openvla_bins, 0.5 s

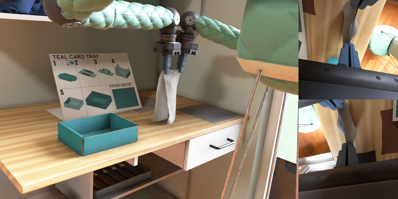R 134 -130 1274, -18 97 15, -67 -23 70, 3. L 69 -118 1213, -4 96 29, 67 24 -71, 2. Base. Camera 1221, 7 -97 -25

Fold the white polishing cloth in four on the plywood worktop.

113 87 103 128 128 128 0 113 87 103 128 128 128 0 128 128 128
